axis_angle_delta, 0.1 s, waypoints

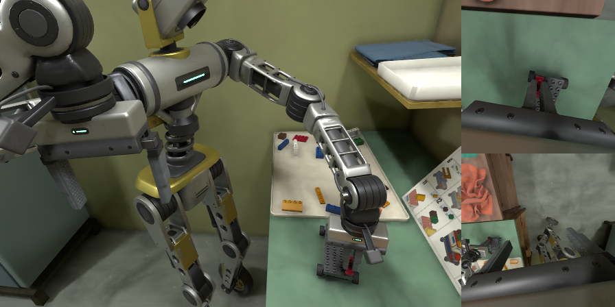R 289 -340 401, 0 0 -100, -81 -59 0, 110. L 530 -14 61, 0 0 -100, -95 -30 0, 8. Base. Camera 587 -455 609, -56 66 -51, 80 60 -10

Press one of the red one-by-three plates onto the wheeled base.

right position: 0.0 0.0 -0.1; rotation: 0.01 0.01 1.00 0.5
left position: 0.0 0.0 -0.4; gripper: 0.0
base: 0.0 0.0 0.0
